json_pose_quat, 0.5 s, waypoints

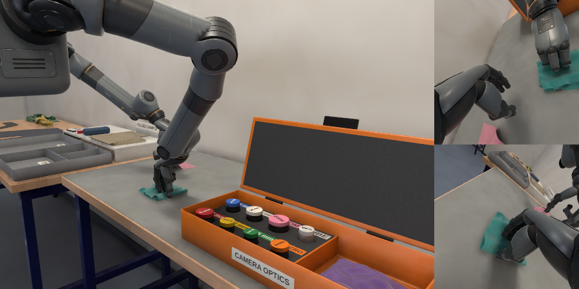R 439 3 18, 1 4 -100, 15 99 4, 30, tips 16 17 125, 25 64 125, 6 64 125, -13 40 67. L 566 127 93, 3 -5 -100, -48 88 -6, 42, tips 17 -17 123, 26 -76 124, 6 -76 124, -13 -40 67. Camera -159 -885 397, 67 71 -21, 73 -68 0
{"right": {"position": [0.439, 0.003, 0.018], "rotation": [0.003, 0.073, 0.997, 0.021], "gripper": 0.030, "thumb": [0.016, 0.017, 0.125], "index": [0.025, 0.064, 0.125], "middle": [0.006, 0.064, 0.125], "ring": [-0.013, 0.040, 0.067]}, "left": {"position": [0.566, 0.127, 0.093], "rotation": [0.010, -0.247, 0.969, -0.027], "gripper": 0.042, "thumb": [0.017, -0.017, 0.123], "index": [0.026, -0.076, 0.124], "middle": [0.006, -0.076, 0.124], "ring": [-0.013, -0.040, 0.067]}}

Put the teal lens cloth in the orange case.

{"right": {"position": [0.441, 0.012, 0.015], "rotation": [0.003, 0.072, 0.997, 0.027], "gripper": 0.006, "thumb": [0.017, 0.032, 0.124], "index": [0.024, 0.053, 0.125], "middle": [0.006, 0.055, 0.125]}, "left": {"position": [0.567, 0.128, 0.093], "rotation": [0.010, -0.248, 0.968, -0.027], "middle": [0.006, -0.077, 0.124]}}
